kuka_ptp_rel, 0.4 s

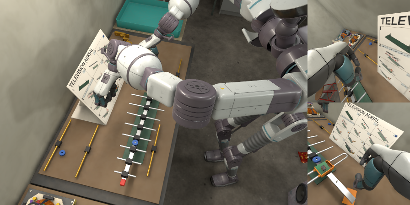R joints 104 80 -96 129 49 -50 69, 598 -297 139, 0 20 -98, 100 -1 0, 19, tips 24 32 133, 25 88 135, 9 54 93. L joints 125 12 -110 82 73 -96 116, 808 -2 204, -9 8 -99, -65 -76 0, 0, tips 24 -46 133, 27 -70 136, 9 -54 93. Torso joints 467. Base. Camera 730 688 1119, -11 -58 -80, -99 13 5

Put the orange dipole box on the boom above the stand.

R: PTP_REL {A1 -1.31, A2 -4.52, A3 3.30, A4 5.22, A5 -6.11, A6 -9.36, A7 18.34}
R: GRIP(14.4)
R: SET_thumb({thumb_x 0.1, thumb_y 1.4, thumb_z -0.3})
R: SET_index({index_x 1.2, index_y -3.9, index_z 0.0})
L: PTP_REL {A1 -2.91, A2 8.98, A3 -1.26, A4 3.58, A5 -9.04, A6 11.11, A7 -4.93}
